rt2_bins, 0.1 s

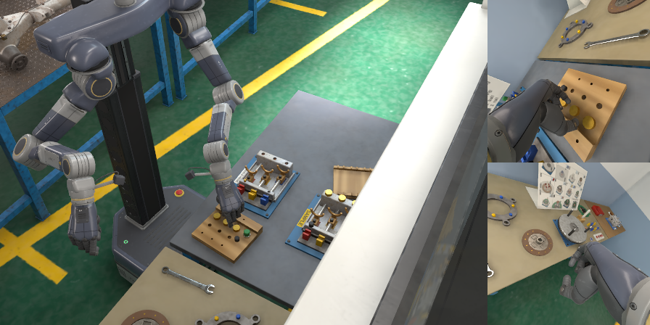R 356 -521 221, 0 0 -100, 67 -75 0, 10, tips 18 29 106, 18 65 108, 6 43 74, -10 40 66, -21 39 59. L 497 -128 42, 0 0 -100, -86 50 0, 22, tips 15 -21 124, 15 -72 125, 6 -43 74, -10 -41 66, -21 -40 60. Base. Camera 1178 -912 1358, -43 56 -71, 80 60 -2

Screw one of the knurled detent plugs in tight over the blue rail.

0 128 128 128 128 128 128 227 128 128 128 128 128 128 128 128 128 128 128 128 128 128 128 128 128 127 128 128 128 197 128 128 128 128 128 128 128 128 128 128 128 128 128 128 128 128 128 128
